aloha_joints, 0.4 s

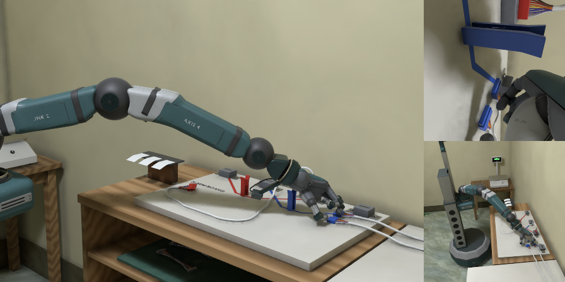R joints 62 67 49 5 -63, 435 -761 33, -22 -73 -64, 96 -29 0, 24, tips 17 19 106, 16 74 107, 6 43 74. Torso joints 478. Base. Camera -754 -1106 505, 84 48 -24, 50 -86 2
[1.086, 1.168, 0.853, 0.089, -1.108, 0.25, 0.017, 0.019, 0.106, 0.016, 0.074, 0.107, 0.006, 0.043, 0.074, 0.478, 0.000, 0.000, 0.000]

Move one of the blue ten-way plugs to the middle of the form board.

[1.095, 1.159, 0.904, 0.044, -1.106, 0.25, 0.017, 0.019, 0.106, 0.016, 0.074, 0.107, 0.006, 0.044, 0.074, 0.478, 0.000, 0.000, 0.000]
